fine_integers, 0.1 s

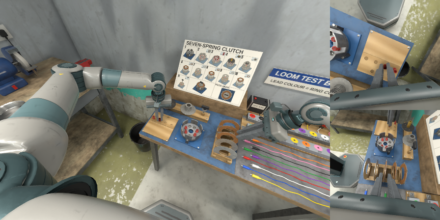R 549 -187 117, 4 50 -87, 100 -9 0, 18. L 572 228 31, 0 0 -100, -44 90 0, 12. Base. Camera 130 27 633, 63 24 -74, 35 -94 0
54902,-18690,11734,-20158,-18508,-5409,1801,57250,22765,3131,7057,-30594,-5,1247,0,0,0

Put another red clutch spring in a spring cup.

54896,-18687,11738,-20156,-18504,-5413,1801,57254,22707,3842,7055,-30585,-13,824,-20,2,3
